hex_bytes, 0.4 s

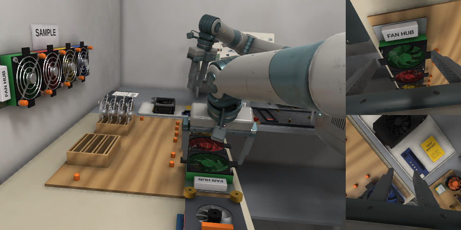R 110 228 1174, -14 98 17, 76 0 64, 46. L 119 301 626, 4 86 51, -100 0 8, 128. Base. Camera 385, 2 30 95, 100 -6 0

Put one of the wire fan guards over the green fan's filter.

7D52819689B3B8147FA449A75A33F9902AABA62000800800800
